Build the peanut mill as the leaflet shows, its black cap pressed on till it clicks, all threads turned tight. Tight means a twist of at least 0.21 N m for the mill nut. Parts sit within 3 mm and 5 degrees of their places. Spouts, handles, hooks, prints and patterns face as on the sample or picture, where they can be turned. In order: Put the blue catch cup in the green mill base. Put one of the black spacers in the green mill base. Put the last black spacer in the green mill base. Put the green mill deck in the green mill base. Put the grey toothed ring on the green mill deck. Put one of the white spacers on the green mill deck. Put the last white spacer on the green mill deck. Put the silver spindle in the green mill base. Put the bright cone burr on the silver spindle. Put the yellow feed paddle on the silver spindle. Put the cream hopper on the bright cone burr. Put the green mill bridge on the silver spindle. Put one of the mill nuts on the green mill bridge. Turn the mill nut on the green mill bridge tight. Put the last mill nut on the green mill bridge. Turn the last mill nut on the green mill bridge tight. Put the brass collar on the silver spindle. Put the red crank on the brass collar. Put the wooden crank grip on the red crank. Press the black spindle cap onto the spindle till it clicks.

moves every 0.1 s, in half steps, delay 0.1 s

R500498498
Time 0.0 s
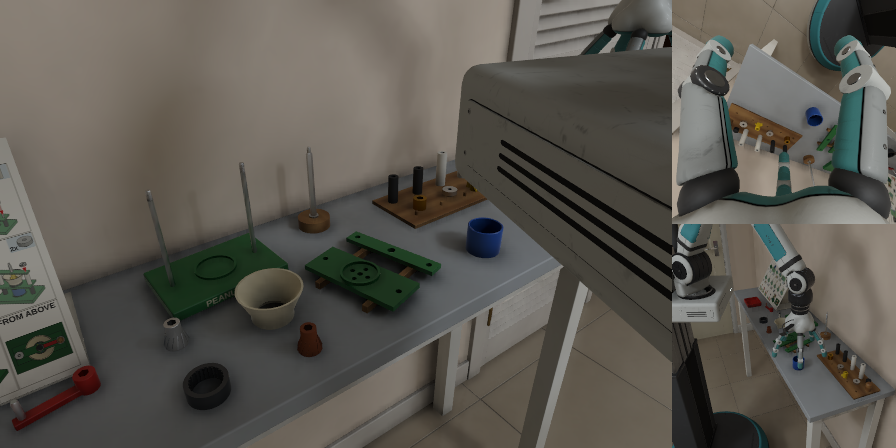C529 R606548426500600500402500479158t500410647i585472647m553573647r447573647l415472647e588411359

B501498505
B502494517
B505489534
B507484550
R504500500 B509480561
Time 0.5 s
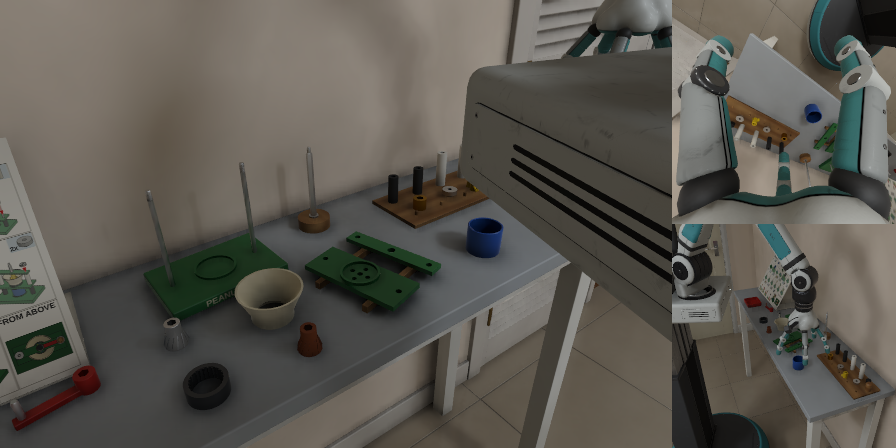C529 R598548430500600500405500470158t500410647i585472647m553573647r447573647l415472647e587411362

B510478567
B511478568
B510479565
B508482557
B506486544
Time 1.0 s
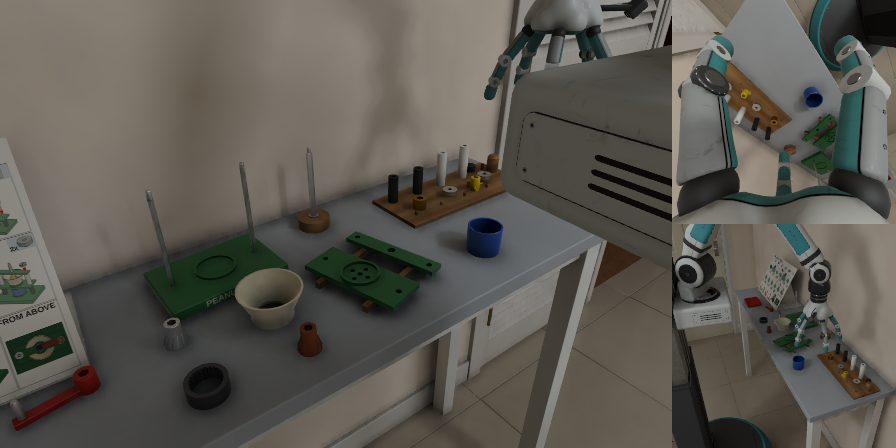C529 R578549440500600500414500449158t500410647i585472647m553573647r447573647l415472647e582411370

B504491528
hold
hold
hold
hold
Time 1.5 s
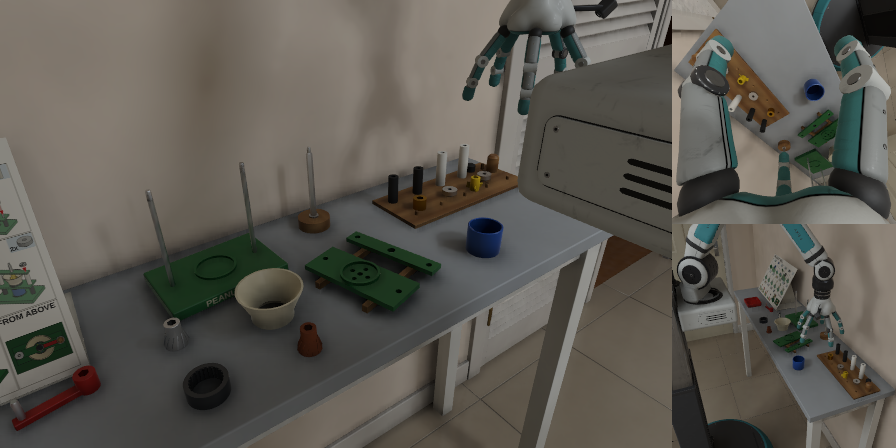C529 R573548440500600500417500444158t500410647i585472647m553573647r447573647l415472647e581411371

hold
R500498498
R493490485500506500500t500504500i496501500m498497500r502497500l504501500
R481488469500516500500t500507500i493502500m496494500r504494500l507502500
R470516452500532500500t500510500i491503500m494492500r506492500l509503500
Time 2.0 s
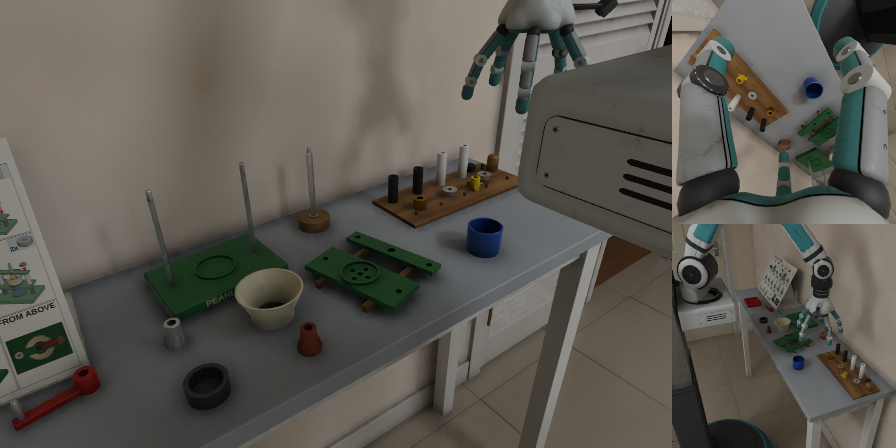C529 R571547438500600500414500449156t500414647i581473647m550569647r450569647l419473647e580410369

R461554443500546500500t500510500i491503500m494492500r506492500l509503500
R459578441500552500500t500509500i490503500m494492500r506492500l510503500
R461586445500554500500t500506500i490504500m494492500r506492500l510503500
R468592453500556502500t500505500i490504500m494491500r506491500l510504500
R474596458500556502500t500505500i490504500m494491500r506491500l510504500
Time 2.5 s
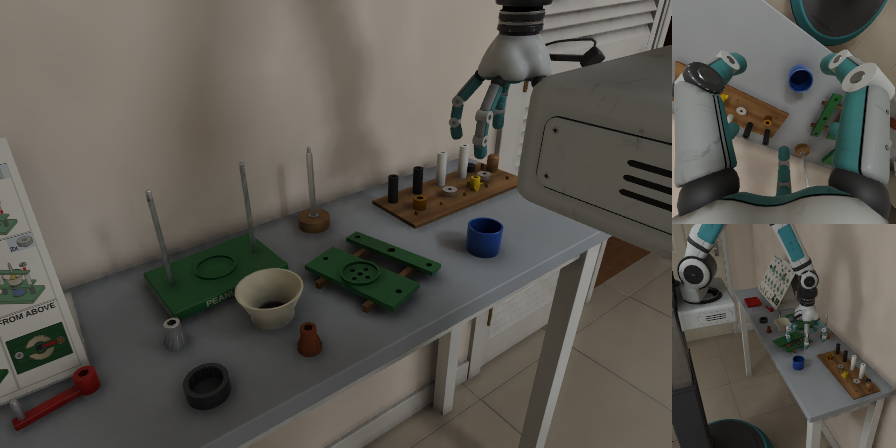C529 R560567424500600500400500493126t500427647i566479647m541557647r459557647l434478647e573415376

R479598468500554500500t500506500i490503500m494491500r506491500l510504500
R484598473500550500500t500507500i489503500m493491500r507491500l511503500
R491584485502534502500t500508500i489503500m493491500r507491500l511503500
R497562492502516502500t500509500i489503500m493491500r507491500l511503500
R502532496t500509500i490503500m494491500r506491500l510503500
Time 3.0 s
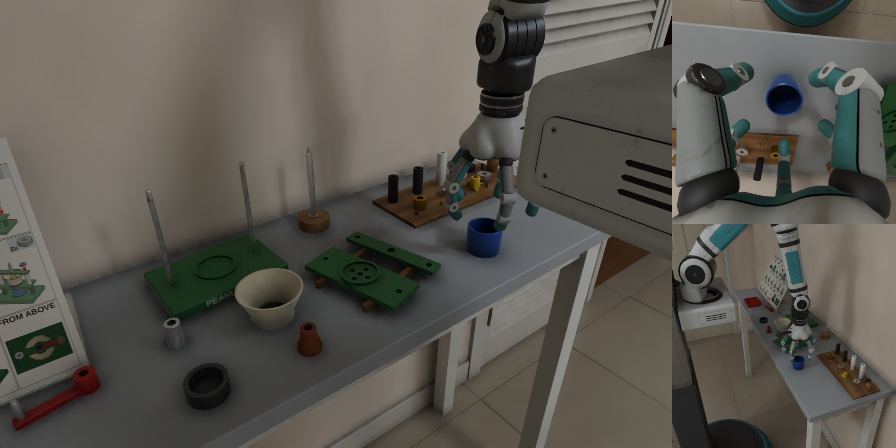C529 R556590418500600500404500529096t500438647i551483647m531543647r469543647l449483647e565430392

R504510498500502500500t500509500i495502500m497496500r503496500l505502500
R502498500t500509500i496502500m497497500r503497500l504501500
hold
Rt500505500
Rt500502499i497501499m498497499r502497499l503501499
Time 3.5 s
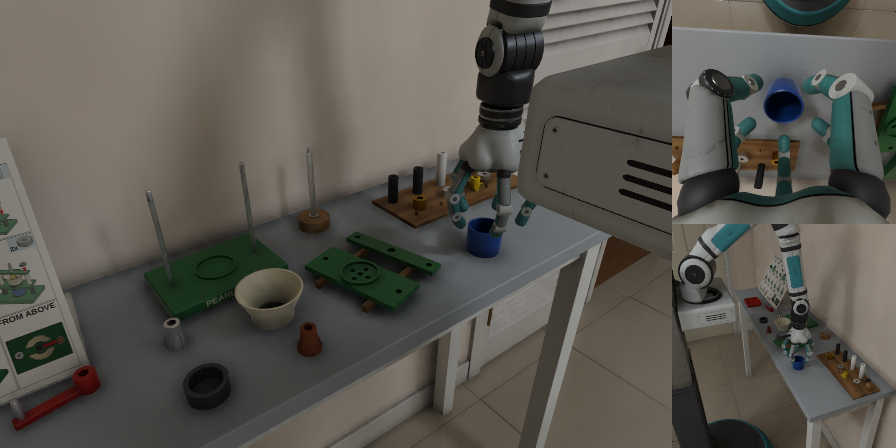C529 R556592418500600500405500530080t500450647i544486647m527538647r473538647l456485647e565431392

Rt500505499i493502498m496493498r504493498l508503498
Rt500501500i499500500m500499500r500499500l501500500
Rt500502500i502499500m502502500r498502500l498500500
Rl496499501
Rr499502500
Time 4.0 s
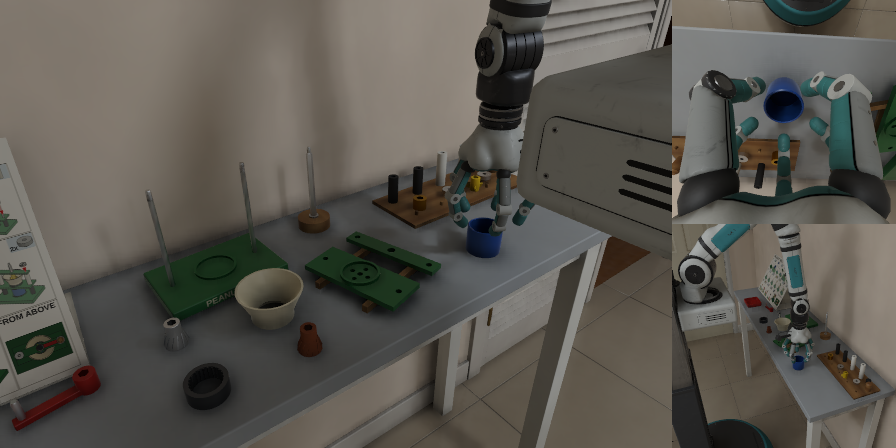C529 R556592418500600500405500530075t500454646i543486646m527537646r473537646l457486646e565431392

hold
hold
hold
R502498498
hold
R504498498
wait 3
R500512500t500503500i497501500m498498500r502497500l504501500
